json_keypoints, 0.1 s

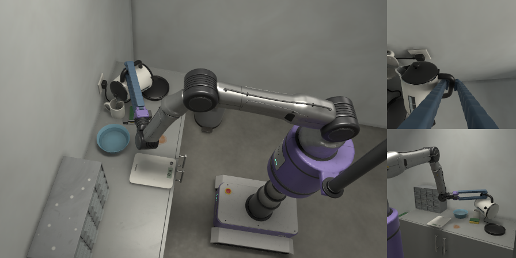R 940 -303 297, 40 -92 5, -18 -3 98, 22. Camera 650 759 1549, -5 -52 -85, -99 -11 13
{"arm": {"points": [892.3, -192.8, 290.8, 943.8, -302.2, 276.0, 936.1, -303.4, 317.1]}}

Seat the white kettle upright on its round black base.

{"arm": {"points": [893.6, -191.5, 293.7, 942.2, -301.7, 290.2, 938.9, -301.9, 310.0]}}
